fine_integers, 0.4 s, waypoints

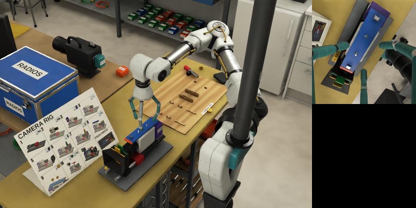R 437 -99 220, 0 -1 -100, -100 7 0, 73, tips 0 -43 200, 37 21 199, -38 21 200. Base. Camera -286 840 1300, 44 -63 -64, -82 -58 1
43655,-9886,22006,21387,-22900,143,7333,0,-4287,19953,3715,2148,19934,-3777,2140,19958,0,0,0

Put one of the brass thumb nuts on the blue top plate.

43632,-9529,22024,21373,-22886,172,7327,0,-4250,19951,3739,2211,19937,-3799,2198,19961,-2428,-5007,-4
